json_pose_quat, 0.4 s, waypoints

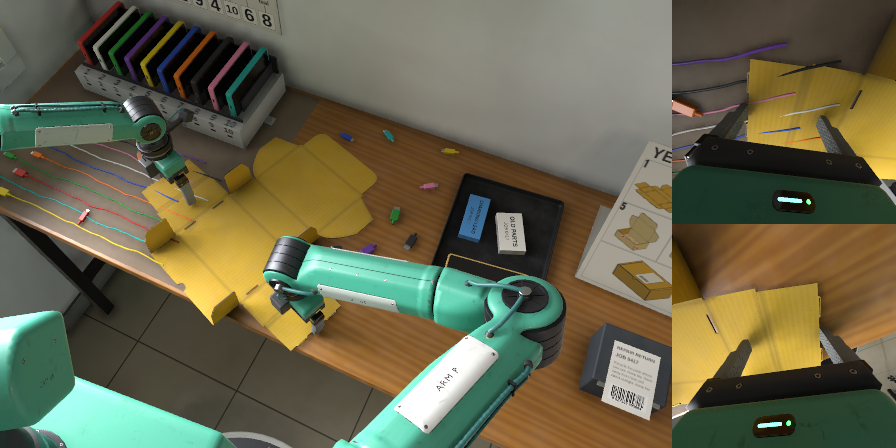R 456 -64 17, 3 5 -100, -45 -89 -6, 102. L 641 304 17, -4 -5 -100, -45 -89 6, 102. Base. Camera 94 -314 1044, 47 20 -86, 34 -94 -4
{"right": {"position": [0.456, -0.064, 0.017], "rotation": [0.027, -0.972, 0.232, -0.010], "gripper": 0.102}, "left": {"position": [0.641, 0.304, 0.017], "rotation": [0.026, 0.972, -0.231, -0.012], "gripper": 0.102}, "base": [0.000, 0.000, 0.000]}

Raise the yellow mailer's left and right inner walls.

{"right": {"position": [0.461, -0.054, 0.050], "rotation": [0.034, -0.971, 0.236, -0.009], "gripper": 0.100}, "left": {"position": [0.636, 0.293, 0.049], "rotation": [0.030, 0.972, -0.232, -0.013], "gripper": 0.100}}
